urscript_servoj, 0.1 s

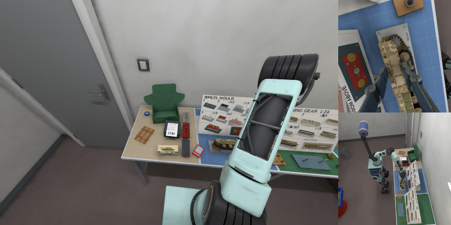R joints 21 46 -25 98 27 42 29, 430 -331 93, 0 0 -100, -100 -2 0, 35. Torso joints 409. Base. Head 6 46. Camera 0 143 747, 69 7 -72, 10 -100 0
servoj([0.3662, 0.8068, -0.4433, 1.7048, 0.4770, 0.7389, 0.5034])
rq_move(191)
set_torso([0.409])
set_base([0.000, 0.000, 0.0000])
set_head([0.0994, 0.8002])

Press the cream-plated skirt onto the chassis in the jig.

servoj([0.3731, 0.8108, -0.4421, 1.7089, 0.4777, 0.7314, 0.4955])
rq_move(255)
